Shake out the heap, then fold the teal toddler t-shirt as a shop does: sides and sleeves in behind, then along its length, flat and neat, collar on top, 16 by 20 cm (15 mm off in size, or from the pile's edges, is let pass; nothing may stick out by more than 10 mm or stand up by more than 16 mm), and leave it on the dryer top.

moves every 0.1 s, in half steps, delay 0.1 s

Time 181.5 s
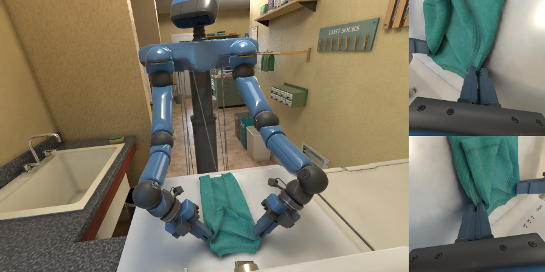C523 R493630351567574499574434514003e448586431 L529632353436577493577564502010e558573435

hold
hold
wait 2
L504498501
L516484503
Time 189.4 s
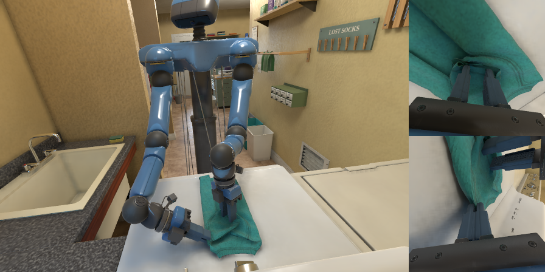C523 R493631351585553499553416510003e443585430 L510634371506599490562488422033e530593452

L499500502500500500511
hold
L500500500500500500511
hold
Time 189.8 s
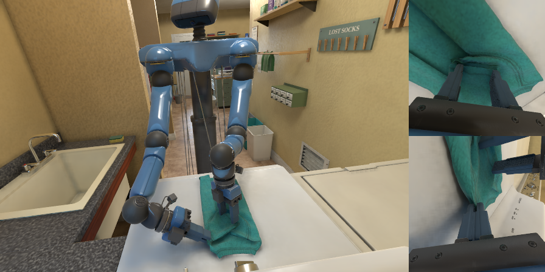C523 R493631351585553499553416510003e443585430 L510634371506599490562488422055e530593452

L502498501500500500511
hold
L500500500500500500507
hold
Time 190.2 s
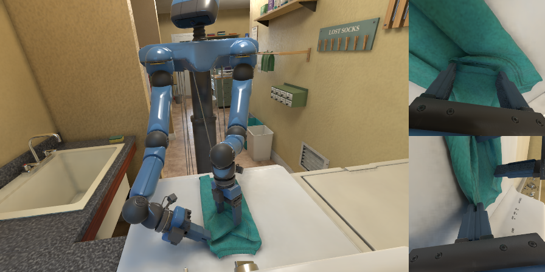C523 R493631351585553499553416510003e443585430 L510634371506599490562488422077e530593452

hold
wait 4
L499480502
L500464500499498502496
L503464500500488503500
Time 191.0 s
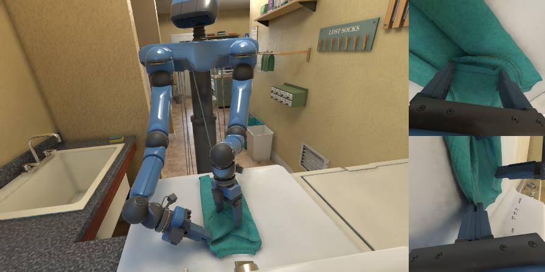C523 R493631351585553499553416510003e443585430 L510632371506599490562488422078e529593452

L507472498503478505489
L513478490504472508500
L521486483505468509494
L528490478505464509500
